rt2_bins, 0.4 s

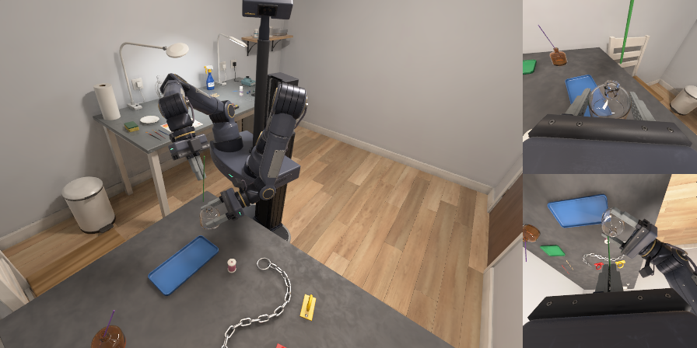R 440 298 290, -4 56 -83, -98 -17 -7, 2. L 440 317 127, 90 -27 -34, -28 -96 1, 69. Base. Camera 713 896 774, -53 -61 -59, -78 62 6

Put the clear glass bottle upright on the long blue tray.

0 124 133 125 136 141 117 255 128 128 128 128 128 128 117 128 128 128
